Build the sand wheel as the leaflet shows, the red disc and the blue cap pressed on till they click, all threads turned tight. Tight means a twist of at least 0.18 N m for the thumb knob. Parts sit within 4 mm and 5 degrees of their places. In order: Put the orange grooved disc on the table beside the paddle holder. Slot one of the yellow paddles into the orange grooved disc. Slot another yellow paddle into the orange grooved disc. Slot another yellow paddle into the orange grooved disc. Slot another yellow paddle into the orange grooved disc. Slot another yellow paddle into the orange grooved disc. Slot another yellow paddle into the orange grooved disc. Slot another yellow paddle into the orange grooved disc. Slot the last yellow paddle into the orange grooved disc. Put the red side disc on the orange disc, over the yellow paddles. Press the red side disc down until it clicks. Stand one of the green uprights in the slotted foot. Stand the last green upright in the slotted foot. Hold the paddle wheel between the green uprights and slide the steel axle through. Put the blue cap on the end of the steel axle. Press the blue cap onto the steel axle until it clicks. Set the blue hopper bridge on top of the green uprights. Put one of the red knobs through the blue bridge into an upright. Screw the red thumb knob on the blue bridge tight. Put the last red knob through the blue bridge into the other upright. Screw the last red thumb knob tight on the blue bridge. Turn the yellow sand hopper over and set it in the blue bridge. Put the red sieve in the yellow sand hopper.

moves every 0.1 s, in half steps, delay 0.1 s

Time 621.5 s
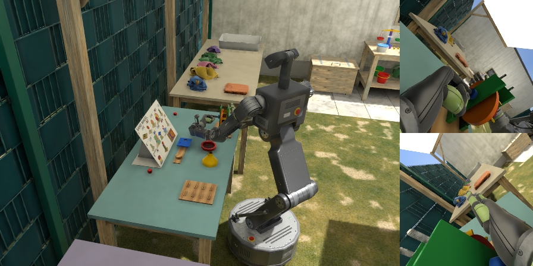C531 R553781815413500549549500587029t556604574i527643597m504653602r483645597l460623585e653765779 L540786793597497526526506404000t521456580i517453624m506456575r490460567l478462560e539766699

R498498501 L506498498
R496496501 L506498498
R496496499 L506496498
R498496499 L506496498
R498496499 L506498498
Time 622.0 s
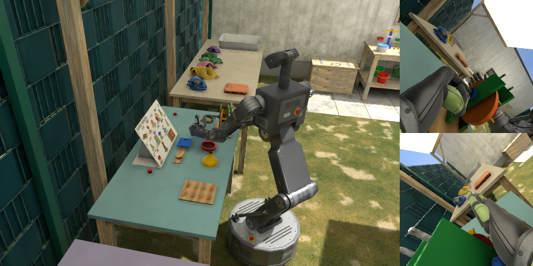C531 R552781815413500549549500587029t556604574i527643597m504653602r483645597l460623585e652765779 L540786793597497526526506404000t521456580i517452625m506456575r490460567l478462560e539767698

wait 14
Li500501500
hold
hold
hold
hold
hold
hold
hold
hold
hold
hold
Li500502499
hold
Li501503499
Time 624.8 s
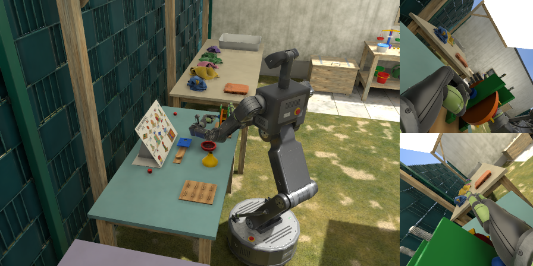C531 R551781815412500548548500588029t556604574i527643597m504653602r483645597l460623585e652765779 L540786793597497526526506404000t521456580i517452624m506456575r490460567l478462560e539767698

Li500500501
hold
Li500502499
hold
Li500501500
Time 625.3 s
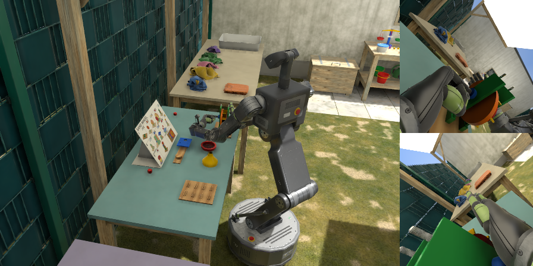C531 R551781815413500548548500587029t556604574i527643597m504653602r483645597l460623585e652765779 L540786793597497526526506404000t521456580i517454624m506456575r490460567l478462560e539767698

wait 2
Li500499500
hold
Li500498501
Li500498501
hold
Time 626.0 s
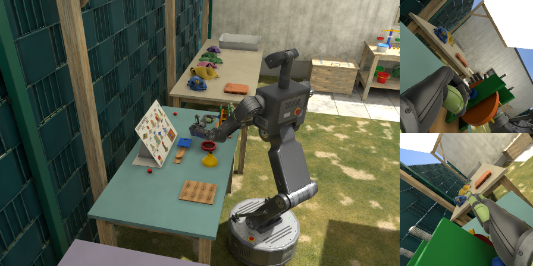C531 R551781815412500548548500588029t556604574i527643597m504653602r483645597l460623585e652765779 L540786793597497526526506404000t521456580i518453624m506456575r490460567l478462560e539767698

Li499499500
hold
hold
Li500501500
Li500502499
Li500501500
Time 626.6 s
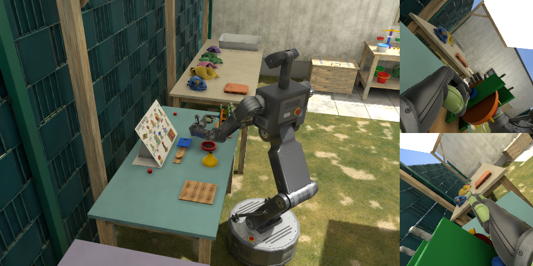C531 R551781815412500548548500588029t556604574i527643597m504653602r483645597l460623585e652765779 L540786793597497526526506404000t521456580i517451625m506456575r490460567l478462560e539767698

Li500501500
Li500499500
Li500501500
Li500502499
Li500504499
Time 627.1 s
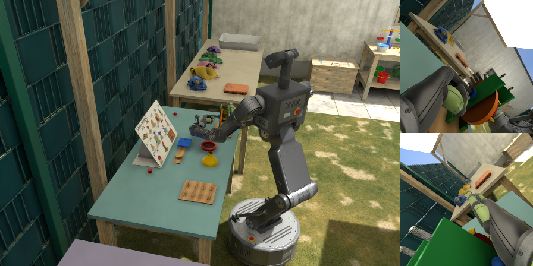C531 R551781815412500548548500588029t556604574i527643597m504653602r483645597l460623585e652765779 L540786793597497526526506404000t521456580i517451625m506456575r490460567l478462560e539767698

Li500502499
Li500502499
hold
hold
Li500502499
hold
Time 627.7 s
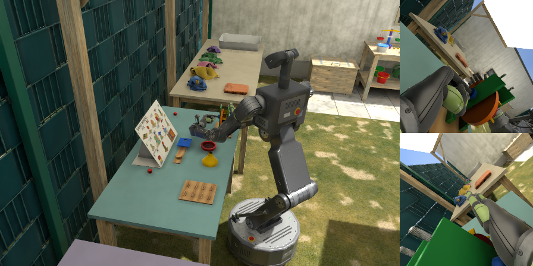C531 R551781815412500548548500588029t556604574i527643597m504653602r483645597l460623585e652765779 L540786793597497526526506404000t521456580i517452624m506456575r490460567l478462560e539767698

hold
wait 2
Li500504499
hold
Li501506498
Li501506497
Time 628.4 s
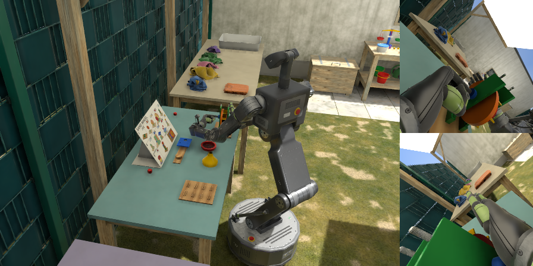C531 R551781815412500548548500588029t556604574i527643597m504653602r483645597l460623585e652765779 L540786793597497526526506404000t521456580i517453624m506456575r490460567l478462560e539767698

hold
Li501505498
hold
R498496499 L509500495i501505498
Li501505498
